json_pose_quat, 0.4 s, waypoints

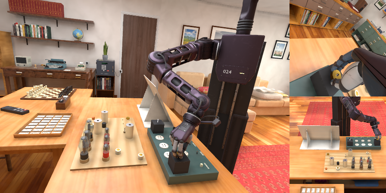R 498 -125 909, 1 0 -100, 94 -35 1, 15, tips 8 24 104, 21 49 105, 8 55 106, -8 35 48, -18 34 43. Base. Camera 1006 -31 1259, -85 -44 -28, -48 87 8
{"arm": {"position": [0.498, -0.125, 0.909], "rotation": [0.002, 0.821, 0.571, 0.003], "gripper": 0.015, "thumb": [0.008, 0.024, 0.104], "index": [0.021, 0.049, 0.105], "middle": [0.008, 0.055, 0.106], "ring": [-0.008, 0.035, 0.048], "little": [-0.018, 0.034, 0.043]}, "base": [0.000, 0.000, 0.000]}

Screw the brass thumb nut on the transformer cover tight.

{"arm": {"position": [0.496, -0.127, 0.909], "rotation": [0.000, 0.810, 0.586, 0.004], "gripper": 0.033, "thumb": [0.009, 0.016, 0.104], "index": [0.021, 0.061, 0.105], "middle": [0.007, 0.064, 0.105], "ring": [-0.008, 0.034, 0.052], "little": [-0.018, 0.033, 0.045]}}
